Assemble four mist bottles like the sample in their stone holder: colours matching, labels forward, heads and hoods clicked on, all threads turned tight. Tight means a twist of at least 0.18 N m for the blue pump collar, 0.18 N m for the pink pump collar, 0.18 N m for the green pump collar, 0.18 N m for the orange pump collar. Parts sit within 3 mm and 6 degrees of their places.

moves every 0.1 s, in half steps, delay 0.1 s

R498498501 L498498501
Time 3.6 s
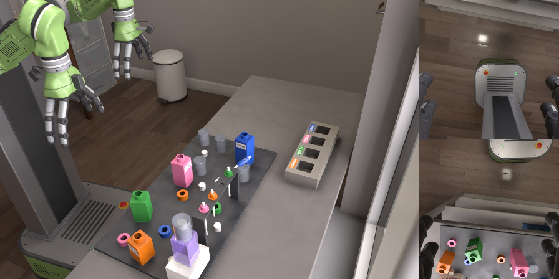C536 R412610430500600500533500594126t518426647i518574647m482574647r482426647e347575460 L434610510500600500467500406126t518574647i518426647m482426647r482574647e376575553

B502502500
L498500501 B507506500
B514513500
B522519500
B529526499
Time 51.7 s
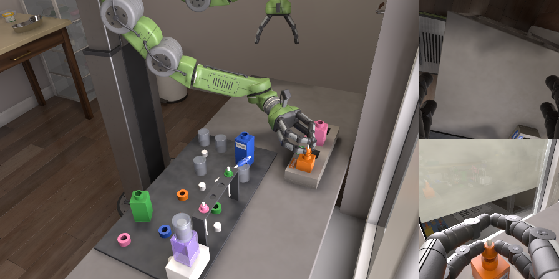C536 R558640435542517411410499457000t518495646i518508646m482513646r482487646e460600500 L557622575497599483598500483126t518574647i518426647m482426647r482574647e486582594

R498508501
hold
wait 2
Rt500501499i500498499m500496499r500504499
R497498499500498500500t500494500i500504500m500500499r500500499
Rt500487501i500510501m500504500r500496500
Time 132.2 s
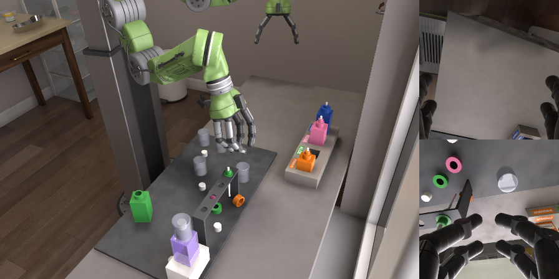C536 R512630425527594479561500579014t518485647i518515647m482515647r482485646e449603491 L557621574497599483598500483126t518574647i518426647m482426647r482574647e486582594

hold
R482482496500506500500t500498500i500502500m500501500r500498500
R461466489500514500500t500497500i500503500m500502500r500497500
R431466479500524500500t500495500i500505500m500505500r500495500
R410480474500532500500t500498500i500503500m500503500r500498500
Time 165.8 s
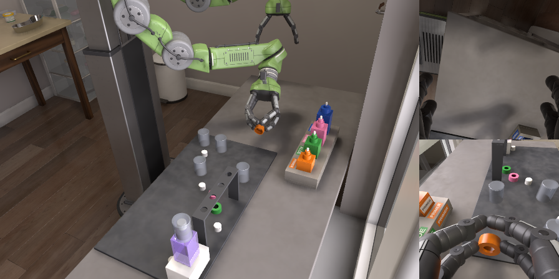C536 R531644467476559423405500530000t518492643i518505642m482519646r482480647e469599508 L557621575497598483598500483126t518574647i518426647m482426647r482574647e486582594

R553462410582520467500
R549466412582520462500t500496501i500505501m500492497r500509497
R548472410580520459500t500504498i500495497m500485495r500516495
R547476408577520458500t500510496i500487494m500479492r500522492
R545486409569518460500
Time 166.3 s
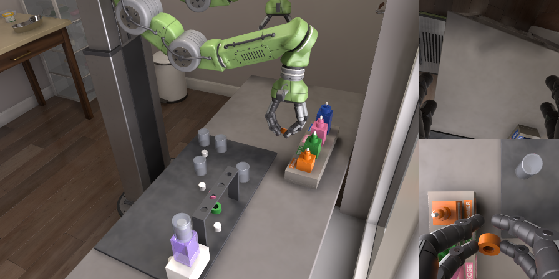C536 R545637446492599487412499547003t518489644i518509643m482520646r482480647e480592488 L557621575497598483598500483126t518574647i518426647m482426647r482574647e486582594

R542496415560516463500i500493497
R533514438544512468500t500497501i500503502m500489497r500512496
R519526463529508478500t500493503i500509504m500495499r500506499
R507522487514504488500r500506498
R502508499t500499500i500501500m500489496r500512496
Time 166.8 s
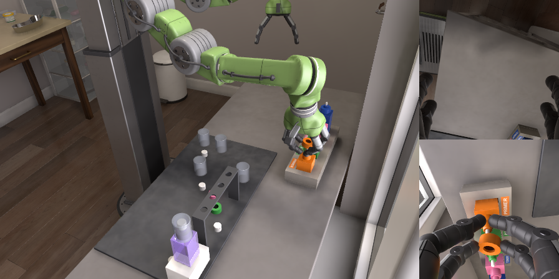C536 R555639430518594528417499556005t518488645i518509644m482520647r482479647e485582464 L557621574497599483598500483126t518574647i518426647m482426647r482574647e486582594

Rt500507497i500492496m500483494r500518493
R498502505t500509496i500488495m500480492r500521492
Ri500491496m500480492r500521492
Ri500495498
Rt500497501i500504502m500489497r500511496
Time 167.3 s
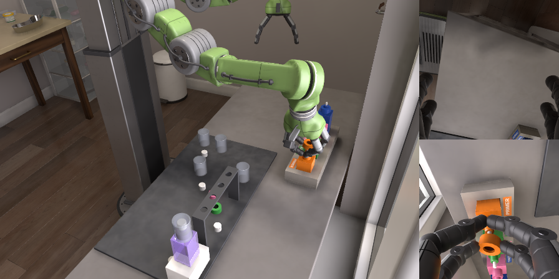C536 R555640431519594528417500556000t518492643i518505642m482519646r482480647e485582463 L557621574497599483598500483126t518574647i518426647m482426647r482574647e486582594

Rt500493503i500509504m500495499r500506499
R497498504t500494502r500506498
R498496505t500499500i500501500m500489496r500512496
Rt500507497i500491496m500482494r500518493
Rt500509496i500487494m500479492r500521492
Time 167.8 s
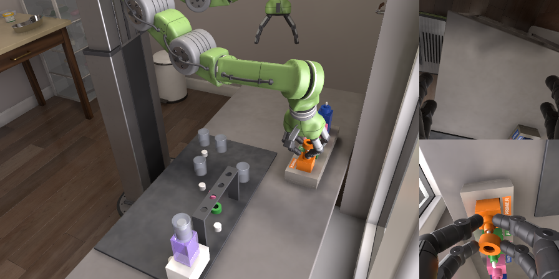C536 R555640431519594528417500556007t518487645i518511644m482520647r482480647e485583464 L557621574497599483598500483126t518574647i518426647m482426647r482574647e486582594

hold
Rt500503499i500495498
Rt500496502i500505502m500491497r500510497
Rt500492504i500511505m500507504r500494504
Rt500493503r500491504
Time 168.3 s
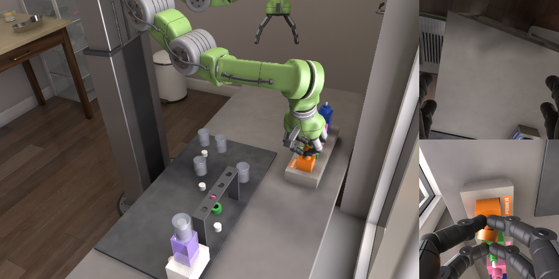C536 R555640431519594528417500556000t518490644i518506643m482507643r482492643e485583464 L557621574497599483598500483126t518574647i518426647m482426647r482574647e486582594

R498504501
R498514501
R496520500
R496518500
R498516501
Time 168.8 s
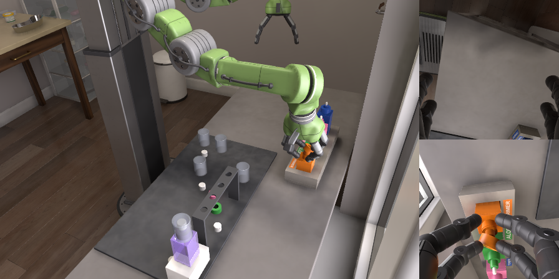C536 R555643431519594528417500556014t518484646i518515647m482516647r482484646e485583464 L557621574497599483598500483126t518574647i518426647m482426647r482574647e486582594

R497518504
R497520504r500500501
R496522505m500497499
R496524505r500500502
R496526505
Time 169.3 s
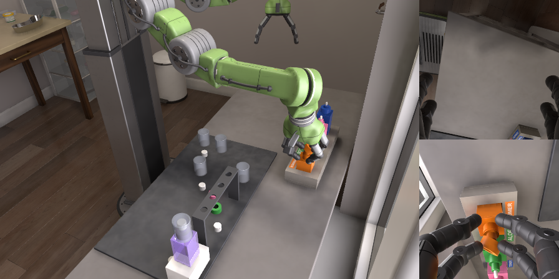C536 R555644430521594528417501556014t518484646i518515647m482518647r482484645e485583463 L557621575497599483598500483126t518574647i518426647m482426647r482574647e486582594

Rm500496500
Rm500495500
Rm500494500r500500502
Rr500501502
Rm500497500
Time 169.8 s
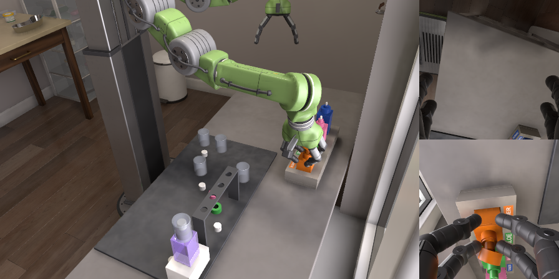C536 R555647431519594529417500556015t518484646i518515647m482515646r482483648e485583463 L557622574497599483598500483126t518574647i518426647m482426647r482574647e486583594

Rm500499500r500502500
Rr500501499
hold
hold
Rr500502499
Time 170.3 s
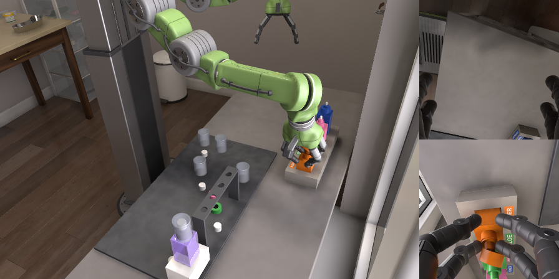C536 R555647431519594528417500556015t518484646i518515647m482515647r482484647e485583464 L557621574497599483598500483126t518574647i518426647m482426647r482574647e486582594

Rt500497500i500504500m500503499r500498499
Rt500491500i500509500m500510499r500492499
Rt500486500i500514500m500517499r500485499
Rt500488500i500512500m500515500r500487500
Ri500508500m500508500
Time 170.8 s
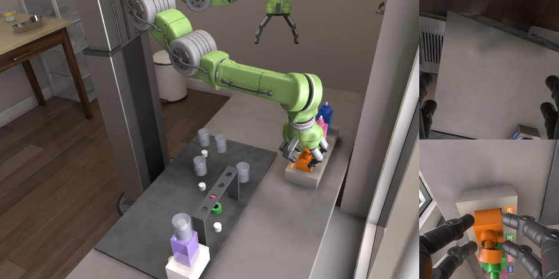C536 R555647431519594528417500556036t518473646i518525647m482526646r482474646e485583464 L557621574497599483598500483126t518574647i518426647m482426647r482574647e486582594

Rm500502501
hold
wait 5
R499498503495500503500
R499496503488498506500
R501492506480498513500
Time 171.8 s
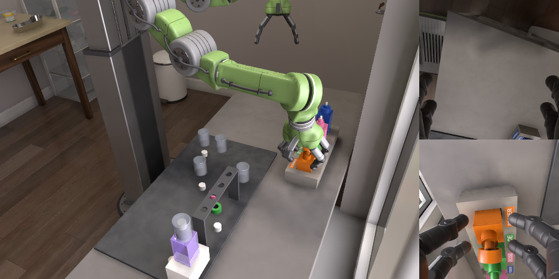C536 R555647431519594527417500556045t518469646i518531647m482531647r482469646e485583464 L557621574497599483598500483126t518574647i518426647m482426647r482574647e486582594

R502488508472498519500
R503488510465500525500
R505488511460500527500
R506488512456498529500
R507486514453498531500
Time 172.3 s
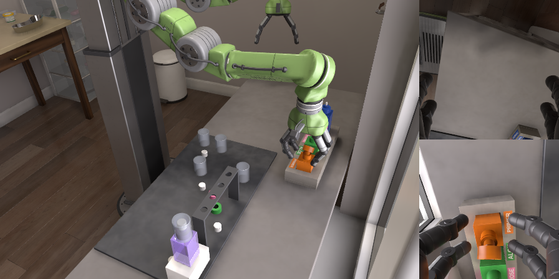C536 R555646432502600502417500556045t518469646i518531647m482531647r482469646e489584472 L557621574497599483598500483126t518574647i518426647m482426647r482574647e486582594

R506486512453498531500
R506488512457498529500
R505492513462498526500
R504492512466498522500
R502494508474498516500
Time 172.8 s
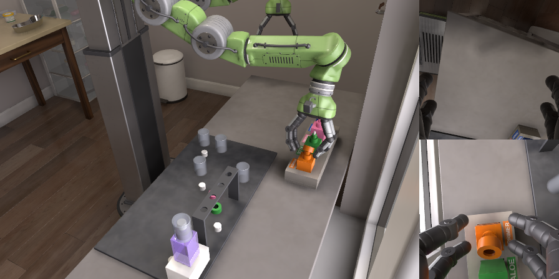C536 R557643434477591465416500554045t518469646i518531647m482531647r482469646e498580482 L557621574497599483598500483126t518574647i518426647m482426647r482574647e486582594

R501494506483498511500
R499496503491500505500
hold
hold
hold
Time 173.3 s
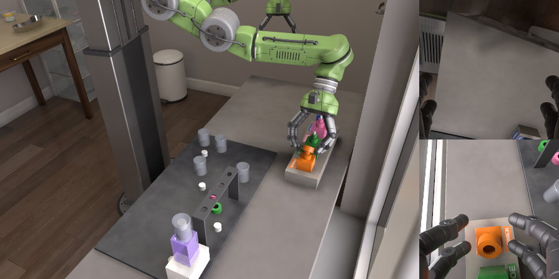C536 R557642434470583452416500554045t518469646i518531647m482531647r482469646e502577485 L557621575497599483598500483126t518574647i518426647m482426647r482574647e486582594

hold
hold
R497500499
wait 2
R496498500
hold
Rt500502500i500497500m500497500r500502500
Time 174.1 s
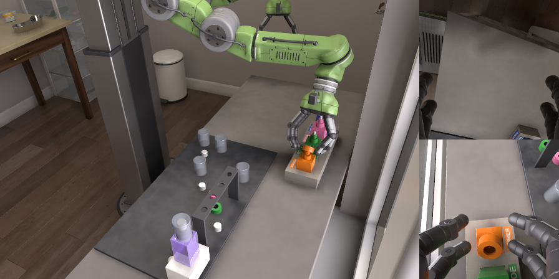C536 R557642434470583453416500554045t518469646i518531647m482531647r482469646e502577485 L557621574497599483598500483126t518574647i518426647m482426647r482574647e486582594

R498498501500506500500t500503500i500495499m500495499r500504500
R498498501500512500500t500507498i500489497m500489497r500511498
R498498501500510500500t500504500i500496500m500496500r500503500
Rt500507501i500494501m500493501r500506501
Rt500509501i500493501m500493501r500508501
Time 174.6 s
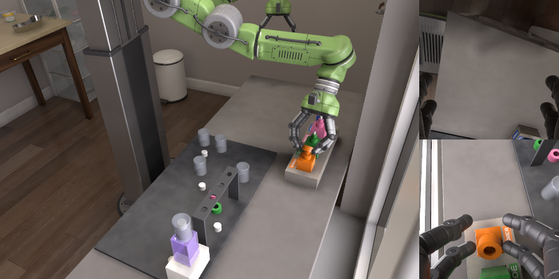C536 R557642434468583454419500558032t518475645i518523645m482523645r482476645e505574484 L557622575497599483598500483126t518574647i518426647m482426647r482574647e486582594

Rt500502499i500496499m500496499r500505499
Rt500507497i500488496m500487495r500513495
Rt500511495i500482492m500479491r500521491
Rt500513496i500482493m500477491r500523491
Rt500507497i500489495
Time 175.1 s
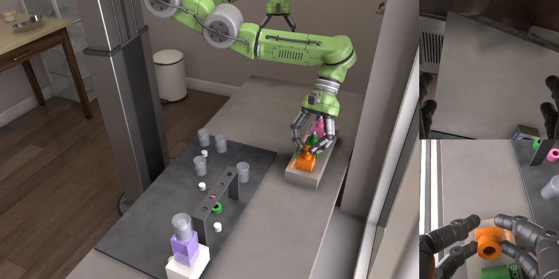C536 R557642434467583454419500558008t518485644i518510643m482520646r482480646e505574484 L557621575497599483598500483126t518574647i518426647m482426647r482574647e486582594

Ri500496499
Rt500496502i500505503m500487496r500513496
Rt500490504i500514506m500497500r500503500
Ri500513505m500497499
Rt500499500i500502500m500488496r500512496
